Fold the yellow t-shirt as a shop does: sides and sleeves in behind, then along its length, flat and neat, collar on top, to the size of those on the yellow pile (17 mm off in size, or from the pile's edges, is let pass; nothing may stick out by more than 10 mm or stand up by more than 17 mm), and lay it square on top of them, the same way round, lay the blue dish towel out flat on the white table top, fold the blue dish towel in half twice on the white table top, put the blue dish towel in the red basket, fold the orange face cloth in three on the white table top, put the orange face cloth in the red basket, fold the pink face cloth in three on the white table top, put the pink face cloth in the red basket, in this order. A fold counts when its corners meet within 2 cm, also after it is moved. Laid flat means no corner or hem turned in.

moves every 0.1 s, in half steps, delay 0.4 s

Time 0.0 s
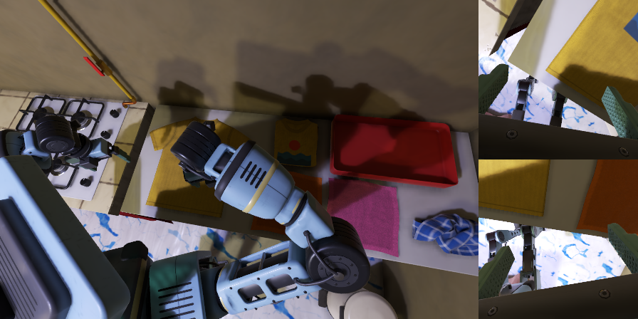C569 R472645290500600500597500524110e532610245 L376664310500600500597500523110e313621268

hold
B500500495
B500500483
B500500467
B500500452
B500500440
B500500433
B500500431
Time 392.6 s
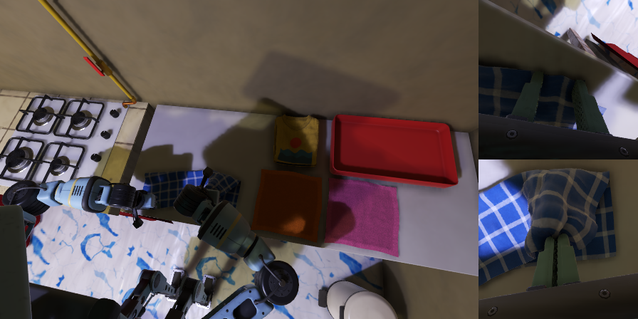C569 R454703293505595530599500485002e508663226 L387725284500600500400500493035e310663282

hold
L498508499500500500497
hold
L497508501497500501497
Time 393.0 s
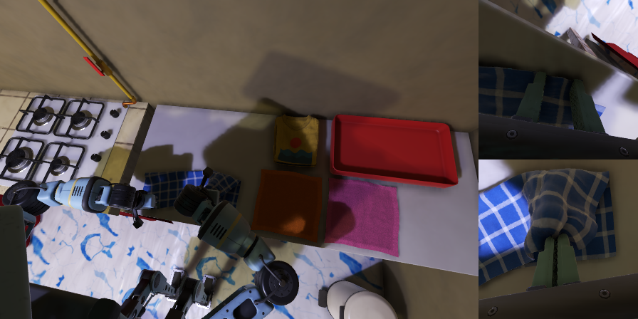C569 R455703293505595530599500485002e508663226 L387725284500600500400500493027e310663282

hold
L498508499499500502497
hold
L498506499500500500497
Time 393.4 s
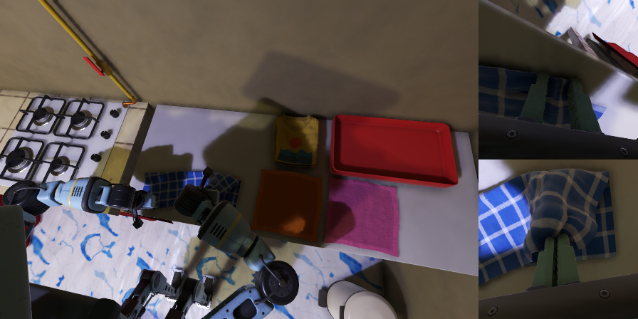C569 R455703293505595530599500485002e508663226 L387725284500600501400501493024e310663282

hold
L497508501499500502497
hold
L498508499499500502497
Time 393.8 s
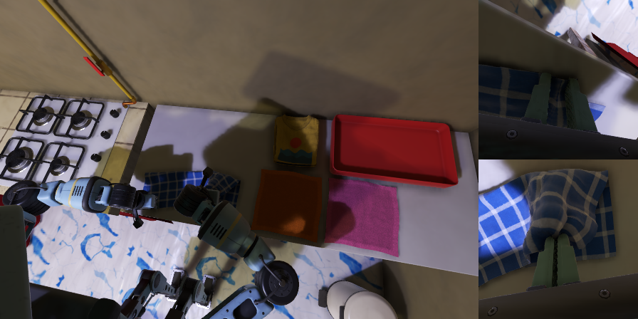C569 R455703293505595530599500485002e508663226 L387725284500600500400500493016e310663282

hold
L496506498498500499497
hold
L497508501499498502497
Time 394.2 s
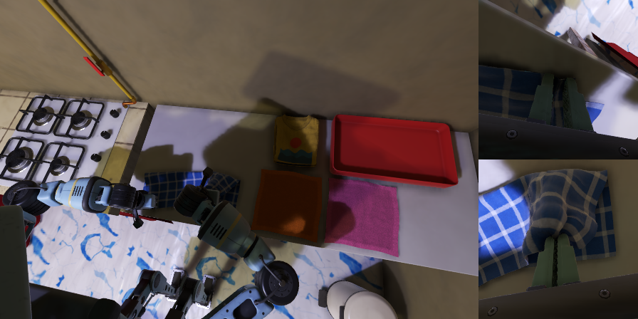C569 R455703293505595530599500485002e508663226 L387725284500600500400500493011e310663282

hold
hold
hold
L498506499
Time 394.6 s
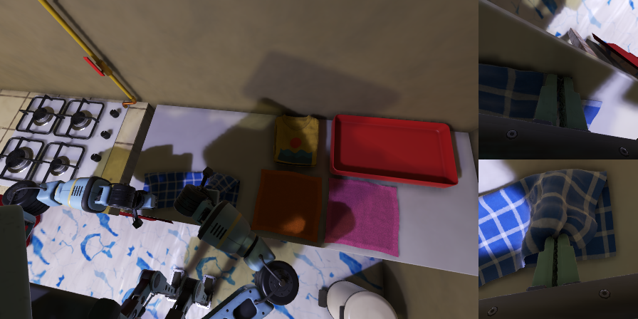C569 R455703293505595530599500485002e508663226 L387725284501600500400501493003e310663282

L498506499500500500508
hold
hold
L497508501
hold
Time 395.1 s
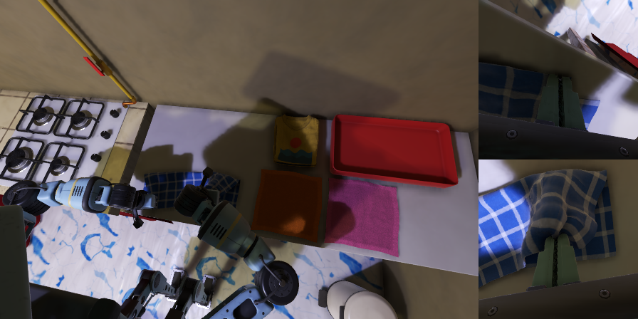C569 R455703293505595530599500485002e508663226 L387725284500600500400500493003e310663282

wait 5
L498506499
hold
hold
R502498501 L497496503499502502504
R505496504 L495486506502504501500
R506494505502500501500 L494470513504504500500
R508492506 L495460515506506501500
R509490509503500499500 L495456520508506501500
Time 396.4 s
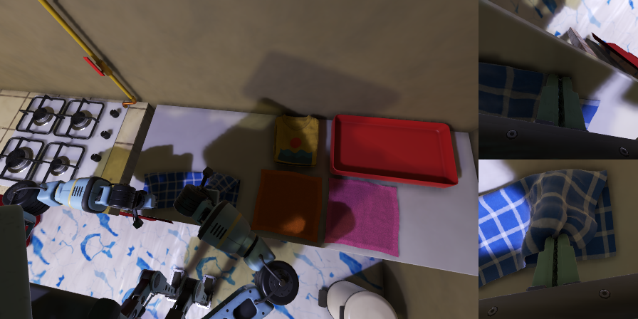C569 R455703293505595530599500485002e508663226 L387725284500600500400500493003e310663282

R510490511504500500500 L495458522511506500500
R510490511504498500500 L496460524513506499500
R510488511504498500500 L495460526513506499500
R510486511504500500500 L496460529513506501500
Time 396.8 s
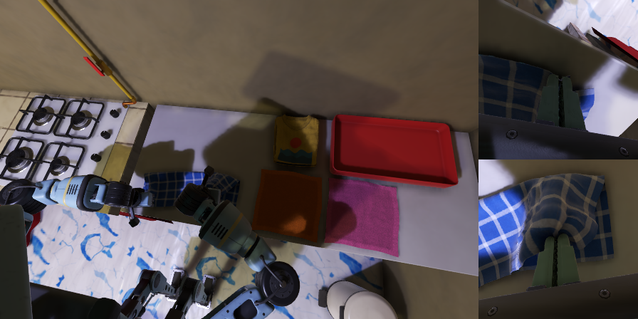C569 R456702294505595531599500485002e509662226 L386719286500600503400500496003e309660283

R509486513504500500500 L497462531513506501500
R511488514505498498500 L498464534515506500500
R511488514 L497468536516506498500
R511488514503500499500 L498470539516506498500
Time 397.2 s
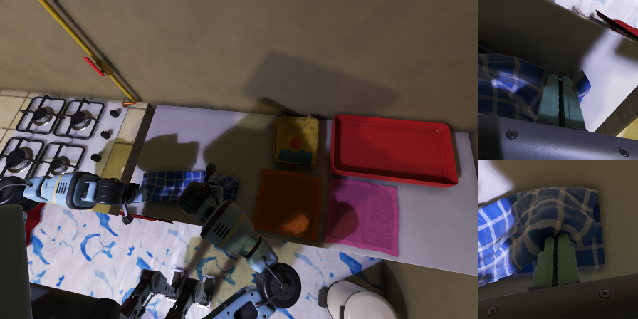C569 R458699297505594534599500486002e509661225 L385710291500599512400500501003e308654284

R509488513504498500500 L500472539513506499500
R509490513 L501474542513506499500
R511490514503500499500 L501474542516506498500
R509490515504500500500 L500476544516504498500
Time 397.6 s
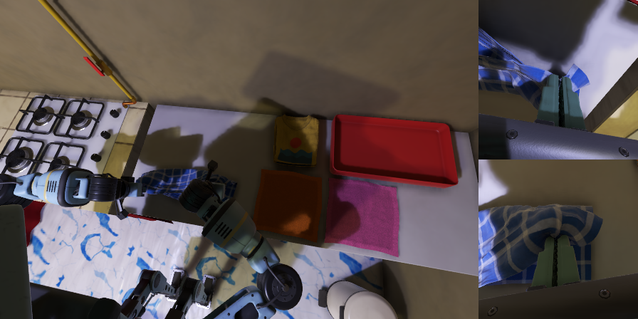C569 R460697299505593537599500486002e510660225 L384703297501598521400500505003e307649284

R507490514504498500500 L501476542516504498500e496480500
R508492510 L500480533512504499500
R506494507 L501488522507502499500
L501494513504500500500
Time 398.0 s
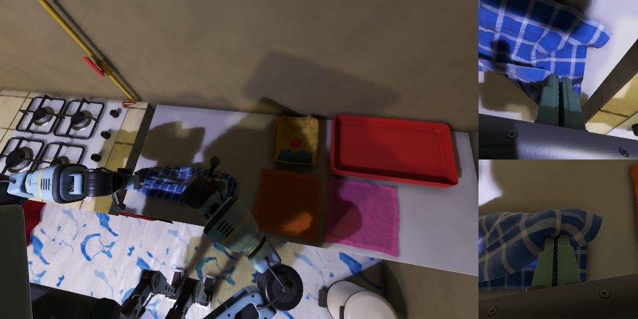C569 R463694302505592539599500487002e510659225 L384697307503594533400500510003e306645284

R501500503 L500498504
hold
R500500500
hold
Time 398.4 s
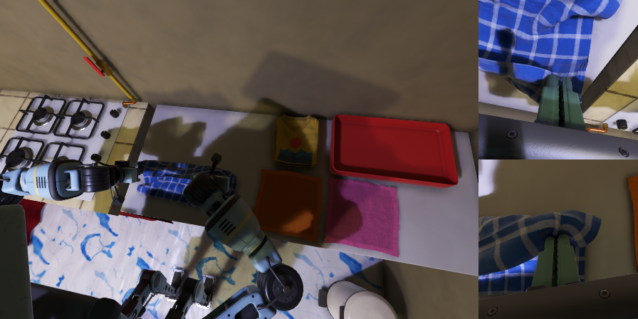C569 R464692305505591541599500488002e510659225 L384693314505591541401500512003e305642284

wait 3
R500486496503500499500 L499486497500502500500
R499470493503502499500 L499472497
R499454488504502500500e505478498 L498456495503502499500
R498448486504502500500e505474498 L499446493504502500500
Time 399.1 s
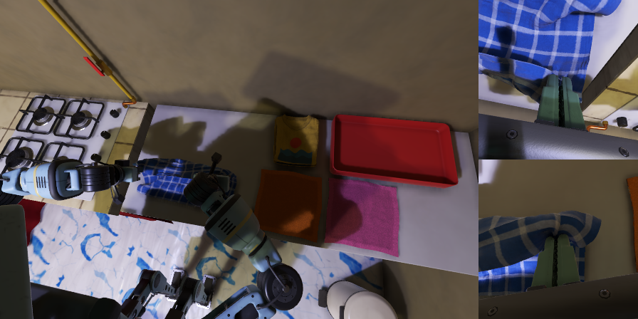C569 R464692305505591541599500488002e510659225 L384692315504591542401500512003e305642284

R498442484e504474500 L498440490504504500500
R497442483502504501500 L498442490
R497442481 L497442488502502501500
R498442479 L498442486
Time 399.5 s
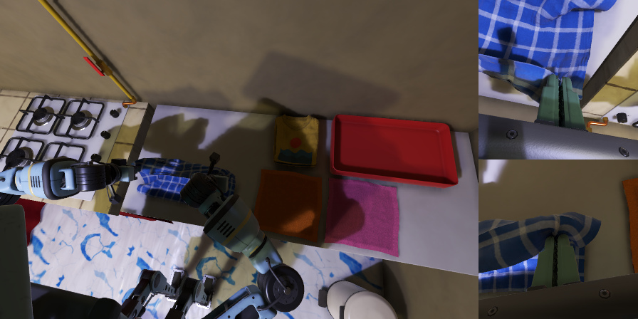C569 R464687304506590543599500487002e511656225 L384687314505590542401500513003e304640284

R497444477 L497444481500502500500
R495444476500502500500 L496444479
R495444476498502499500 L495444478498500499500
R496446474496500500500e498468505 L496446474496500500500
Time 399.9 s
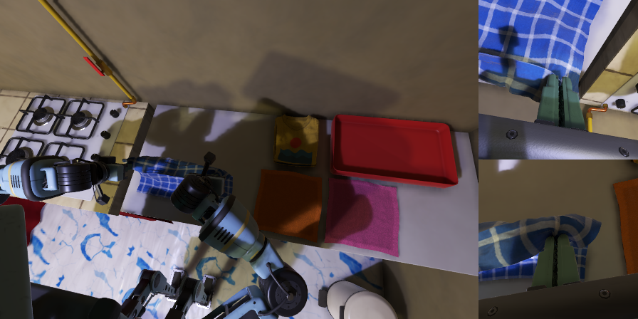C569 R463674300507589545599500485002e511651225 L383674312506589544401499515003e304633283

R495448472496500500500e504456495 L496448470495500502500
R495450467495500502500e504452491 L495450467495500502500e500464491
R496454461493500501500e505452489 L495452463493500501500e500458489
R495458458491500500500e506450483 L493456457493500501500e494450484
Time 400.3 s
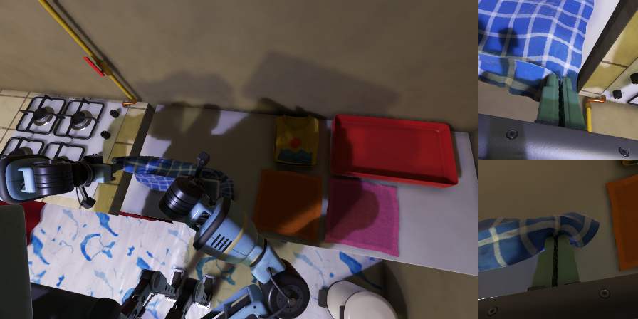C569 R463662295507589544599500484002e511646226 L382662307507589544401500516003e303627282

R493462453491500500500e505448478 L493462453491500500500e497452483
R493464448490500502500e506452476 L492464450491500500500e496452480
R493468447490500502500e504460476 L491468448490500502500e496456480
R493472448490500502500e504462477 L493472448490500502500e498466484
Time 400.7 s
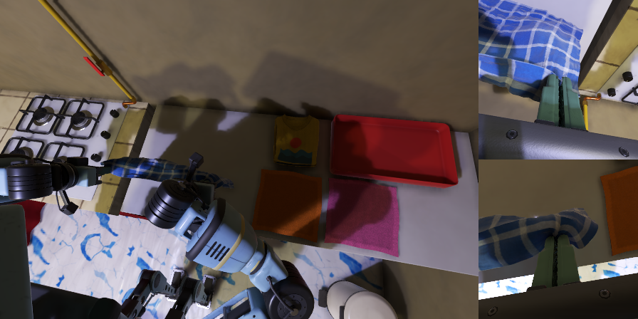C569 R462651287506591540599500484002e512637224 L381651300506591540401500516003e303619281

R493478457491500500500e502468481 L495478458490500502500e500480491
R495484472493500501500e501480487 L496484470493500501500
R499494487e499488493 L498494486
hold
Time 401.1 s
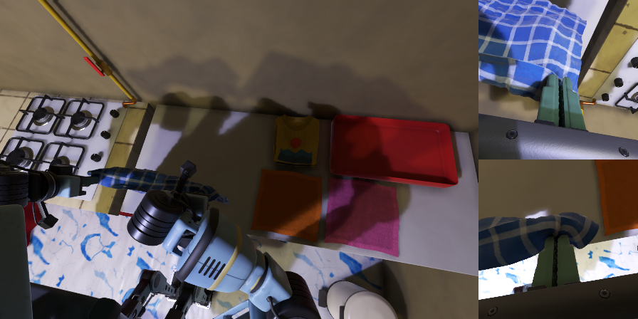C569 R460643277505594534599500484002e513627219 L380643290505594535401500516003e302609277

R500500500
L500500500
hold
hold
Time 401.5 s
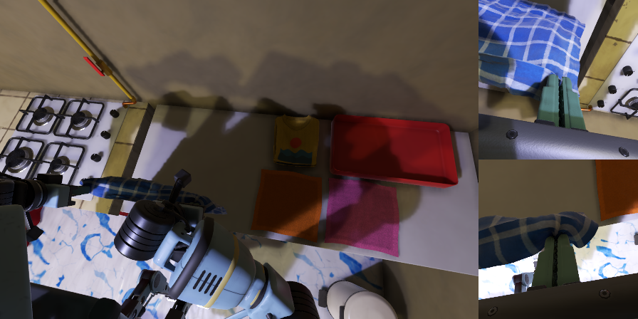C569 R459640270505595530599500485002e514622216 L379640283504595530401499516003e302606275

hold
hold
hold
hold
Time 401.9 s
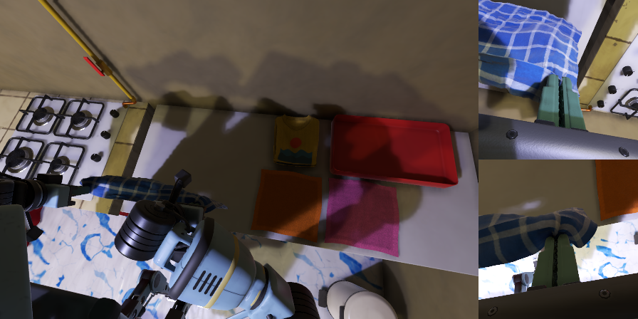C569 R459640270505595530599500485002e514622216 L379640283504595530401499516003e302606275

hold
hold
hold
hold
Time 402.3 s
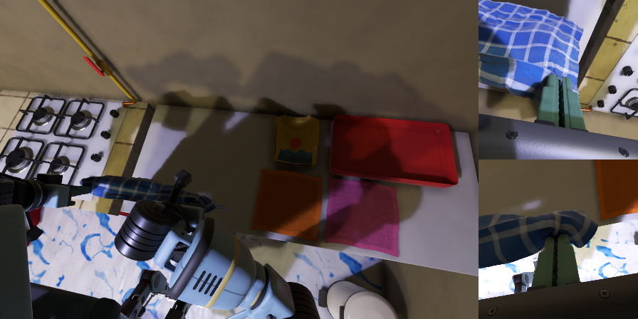C569 R459640270505595530599500485002e514622216 L379640283504595530401499516003e302606275

hold
hold
hold
hold
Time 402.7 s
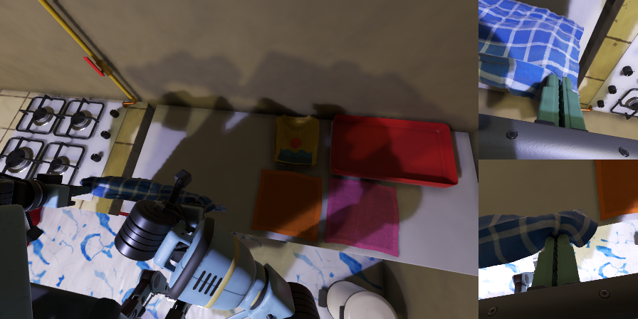C569 R459640270505595530599500485002e514622216 L379640283504595530401499516003e302606275

hold
R500510504 L501512503
R500522509 L501524507
R502534516 L502534516
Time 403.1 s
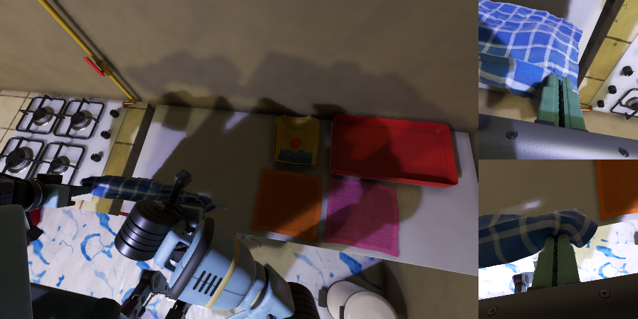C569 R459640270505595530599500485002e514622216 L379640283504595530401499516003e302606275

R504540521 L504540526
R505542528503500499500 L504540530503500499500
R507540534 L505538533
R506536536504500500500 L504536535503500499500
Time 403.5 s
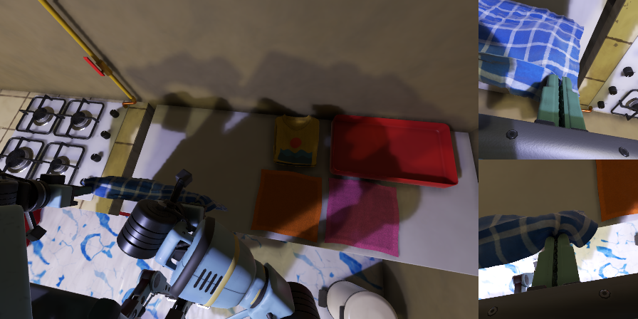C569 R459641270505595530599500485002e514623216 L379641283504595530401499516003e302607276

R505534537 L505534537503500499500
R505532537 L507534538504500500500
R505532537503500499500 L505534537e502514505
R505534537504500500500 L505532537503500499500
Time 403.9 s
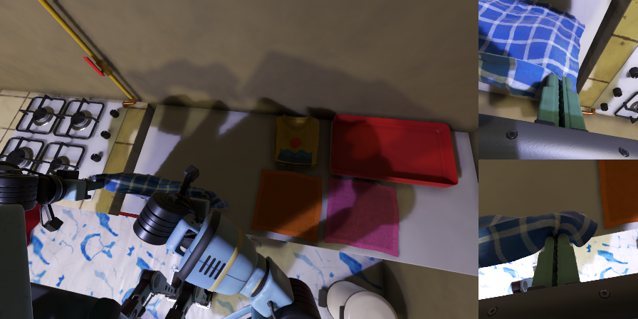C569 R460650276505595531599500485002e514627217 L380650289505595531401500515003e302613278

R505534537504500500500 L504532539503500499500
R507532538 L507534538504500500500
R506532540504500500500 L507534538
R504532539 L507532538504502500500
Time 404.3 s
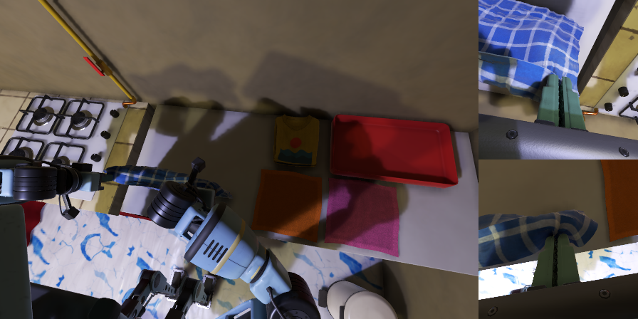C569 R461658285505594532599500485002e514630220 L381658298505594533401499515003e302617280

R505532537503500499500e494510513 L505532537
R505532537503500499500e495508511 L505532537503500499500
R507532538504500500500e492510514 L507532538503500499500
R507532538504500500500e491512516 L506532540504500500500
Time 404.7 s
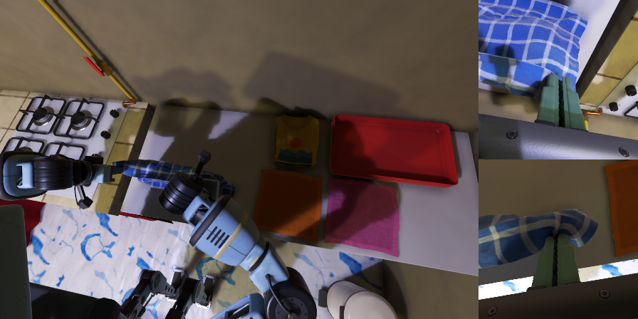C569 R462664292506594534599500485002e513634223 L382664305505594534401499515003e303621281

R507532538504500500500 L506530540505500498500
R505534537504500500500 L505534537
R504528539504500500500 L504530539504500500500
R504532539503500499500 L505534537504500500500
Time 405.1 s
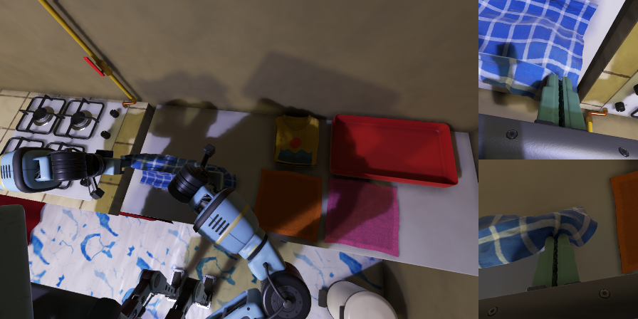C569 R463671300506593536599500484002e511636226 L383671313505593536401499516003e305626282

R505532537504500500500 L505530537504500500500
R505526528 L506522531
R504516520503500499500 L504516520503500499500e506502501
R502508510 L502508510
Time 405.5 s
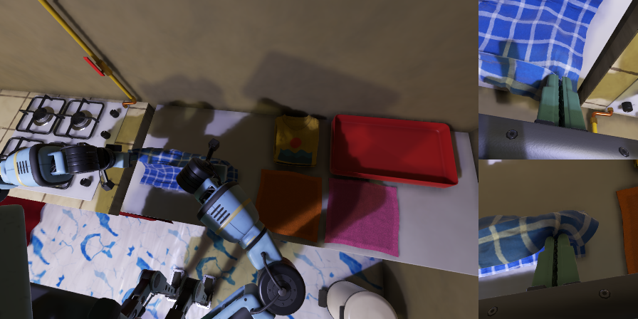C569 R465679310506592539599500484002e509639229 L385679323506592539401500515003e307630284

hold
hold
R500498500
hold
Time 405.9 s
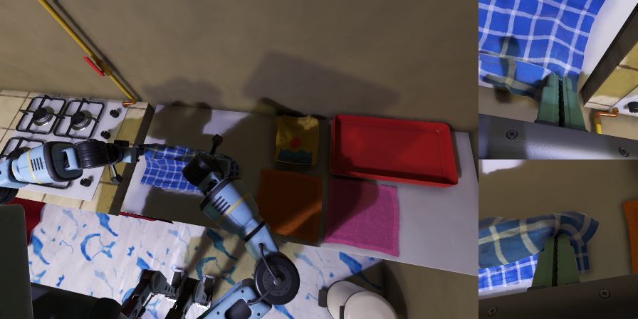C569 R466685316507591541599500485002e507642232 L386685329506591541401500515003e309633284

hold
R500500500
R499500502 L499500502
R499502508 L499502508
R496504518 L496504518
R496508529 L496506529
R493510534 L494508537
R492512536 L492512538
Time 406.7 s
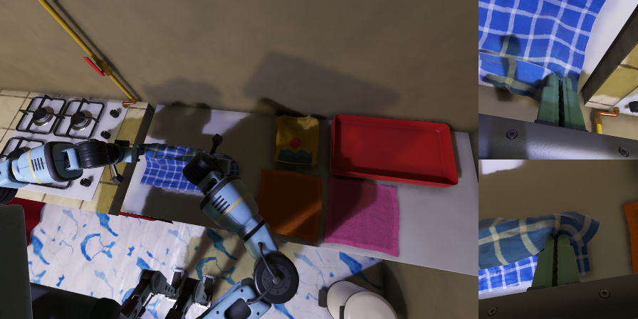C569 R466685317507591541599500484002e507642232 L386685330506591541401500515003e309633284

R489514528497500501500 L489516530497500501500
R488518503e491498509 L487520505
R488520477496500500500 L488520479496500500500
R490518463493500501500 L490518465493500501500
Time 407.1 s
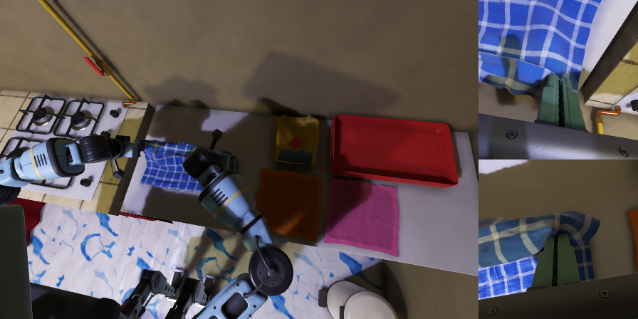C569 R465686322507591541599500484002e504643236 L385686335506591541401500515003e310634284

R494520460490500502500 L491520461490500502500
R495522463492500503500 L492522464490500502500
R494524464493500501500 L492524464491500500500
R494524464491500500500 L494524464491500500500
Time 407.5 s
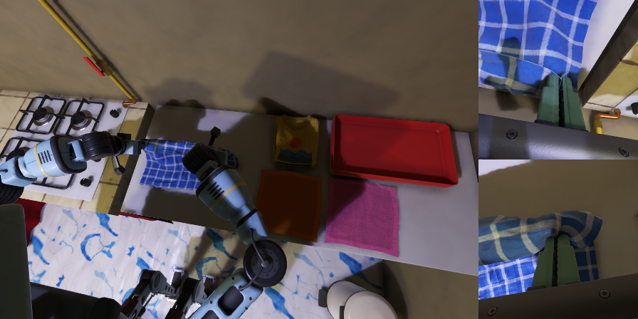C569 R463690324506592539599500484002e502643239 L383690337506592539401500515003e309637284

R492524464488500501500 L494524464490500502500
R494526464488500501500 L494526464490500502500
R496528465490500502500 L496528465490500502500
R496528465488500501500 L495530467488500501500e496506500
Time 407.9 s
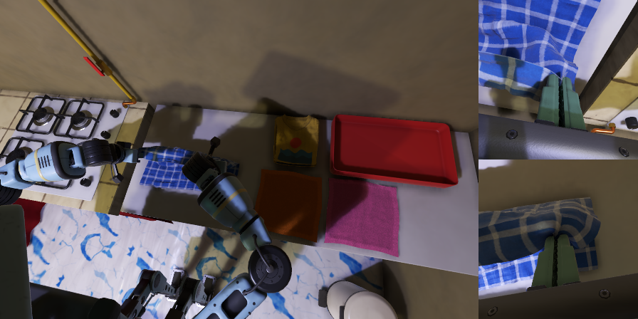C569 R461695316505594534599500484002e504645236 L381695329505594533401500515003e306639284

R495530467488500501500e504504495 L494530469488500503500
R495532472488500503500 L495532472488500503500
R496532474488500503500 L496532474487502501500
R497538477486500502500 L498536475487502501500
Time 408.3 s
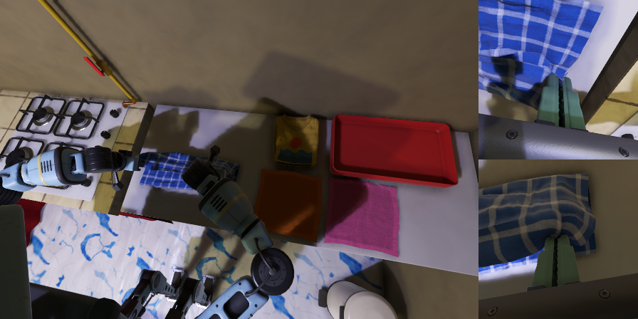C569 R460700308504596526599500485002e506647234 L380700322504596526401500515003e305641284

R496538479486500502500 L496538479486500502500
R496538480486500502500 L497540481486500502500
R497540481487500501500 L497540483486500502500
R498540484487500501500 L498538484488500503500
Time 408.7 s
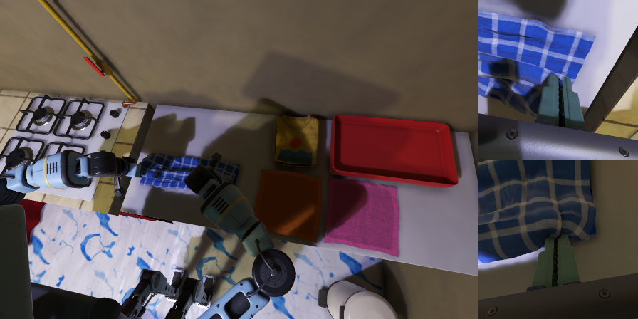C569 R459707302502598517599500485002e506649233 L379707315502598517401500516003e304644284

R498538486488500501500 L497538488488500501500
R500530491490500502500 L498532490491500500500
R498522495 L498522495493500501500
R499512497497500501500 L501510498
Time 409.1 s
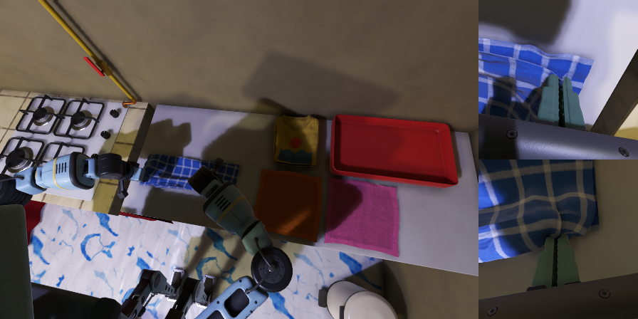C569 R458715297501600507599500485002e505652234 L378715311501600507401500516003e305649284

hold
L500500500
hold
hold
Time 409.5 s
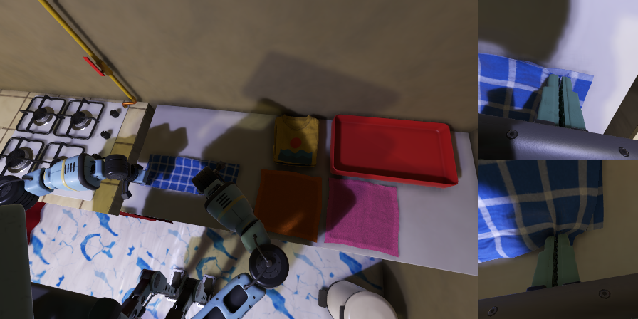C569 R458722295500600500599500485002e504655235 L378722309500600500401500516003e307653284

hold
R501488507503500499500 L501490503503500499500
R503476512504500500500 L501478507504500500500
R503462519507500499500e501478503 L501466512507500499500
R504456521507502499500e500474504 L502462514509500500500
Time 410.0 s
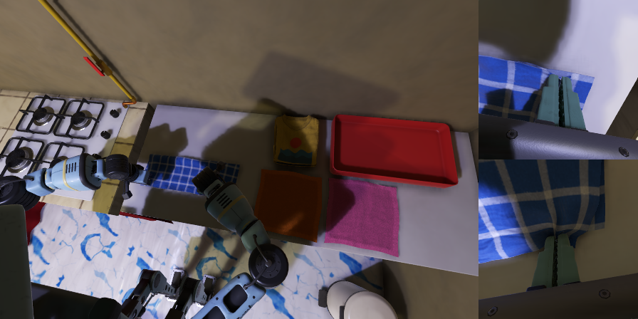C569 R458723295500600499599500485002e504656235 L378723309500600499401500516003e307654284

R502454525510500498500 L503458517509500500500
R504456526510500498500 L503462517509500500500
R506454531512500499500 L503464517510500498500
R505456533512500499500 L502468516510500498500e496476500
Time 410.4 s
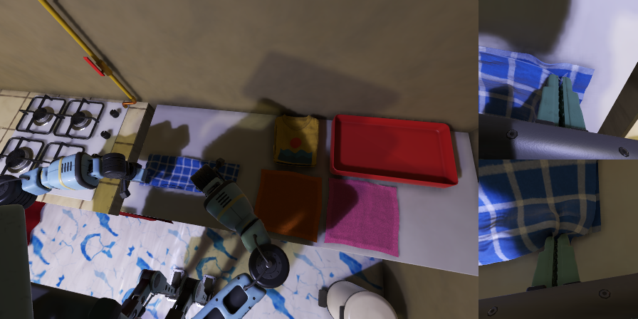C569 R459718297500600503599500485002e504653235 L378719310500600502401500516003e306651284

R504456535512500497500 L502470516510500498500
R506458536514500498500 L502470516509500500500
R506460536514500498500 L502474516509500500500
R506460536513500499500 L503474517510500498500
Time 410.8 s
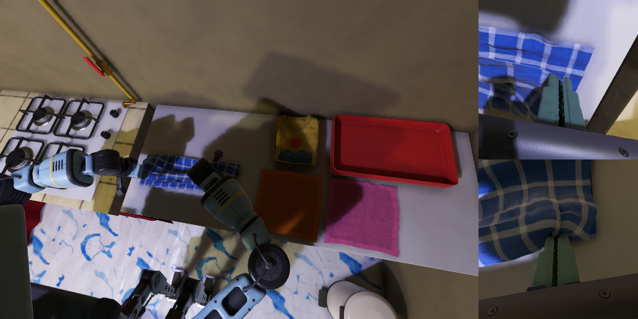C569 R460707304502599511599500485002e504649236 L379709314501599510401500516003e306647284

R505468528510500498500 L502480514
R503478519507500499500 L500486509504500500500
R500490509
R501496503
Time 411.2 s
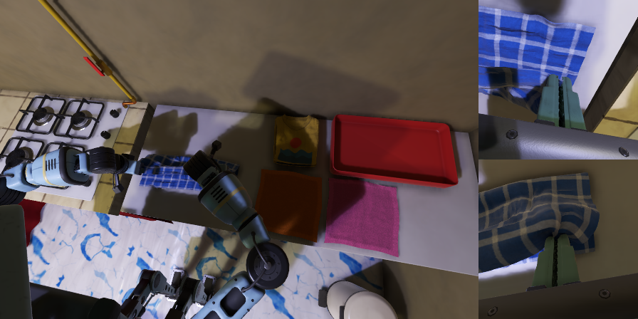C569 R461699311503598520599500485002e503646237 L379704317502599516401499516003e305643284

L500500500
R500500500
hold
hold
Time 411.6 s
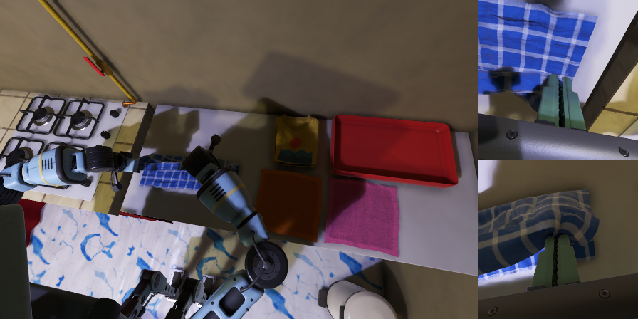C569 R461694315504597525599500485002e502644238 L379701319502598520401499515003e305641284

R499508493497500501500 L499506497498500499500
R498518486493500501500 L499512493496500500500
R497526477491500500500 L499520488493500501500
R495532472488500501500 L498524484491500500500
R496536470486502502500e504504495 L497528483490500502500
R496536470486500502500e504506495 L497528483490500502500
R495534472488500501500 L498528486491500500500
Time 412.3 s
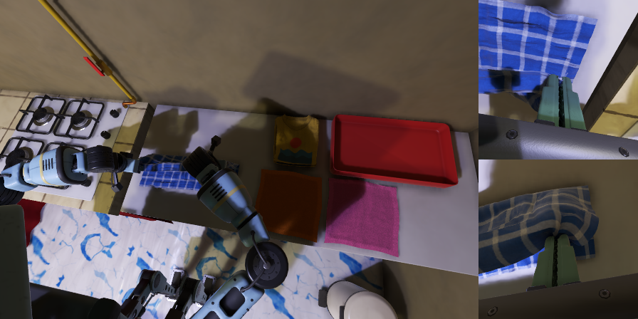C569 R461695314503597524599500485002e502645238 L379701319503598519401500515003e305642284

R496536474488500501500 L498528486493500501500e504508500
R496538479490500502500 L498530486493502501500
R496540480490500502500 L499530487493502501500
R497544481491500500500 L499534488493500501500
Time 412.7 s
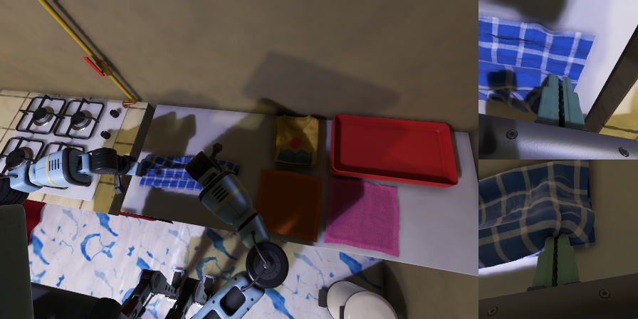C569 R460703307502599514599500484002e503647237 L379708315501599512401500515003e305645284

R498542486493500501500 L498532490493500501500
R499542488495500502500 L497532492493500501500
R499540488495500502500 L500530491493500501500
R498532490496500500500 L501524494
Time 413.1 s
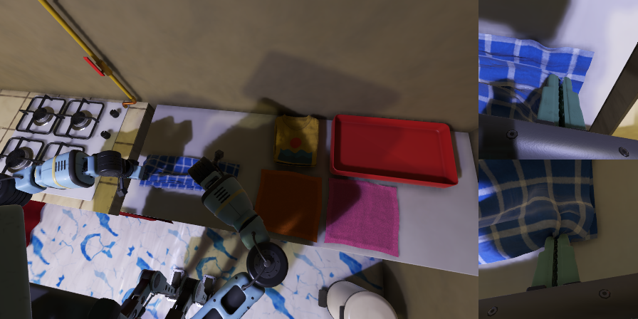C569 R459711302501600506599500484002e503650237 L378714312501600506401500516003e306648284

R499522493 L500518496497500501500
R500510496498500499500
hold
R500500500
